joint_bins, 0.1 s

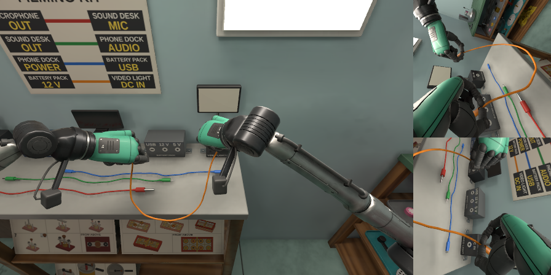R joints 50 30 -51 118 26 -77 -5, 513 -31 143, 48 -24 -84, 54 84 6, 0, tips 17 37 107, 19 53 109, 7 44 66, -10 42 59, -22 40 53. L joints 34 67 -34 120 80 -48 -57, 492 193 120, 55 2 -83, -11 99 -4, 0, tips 17 -37 106, 19 -53 109, 7 -45 66, -10 -42 59, -21 -41 54. Torso joints 281. Base. Head 0 34. Camera 127 0 497, 78 0 -63, 0 -100 0

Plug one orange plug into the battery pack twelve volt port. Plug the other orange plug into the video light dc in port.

129 128 128 128 128 127 128 0 128 128 128 128 128 128 128 128 128 128 128 128 128 128 128 137 125 120 127 129 126 127 2 128 128 128 128 128 128 128 128 128 128 128 128 128 128 128 127 128 128 128 128 128
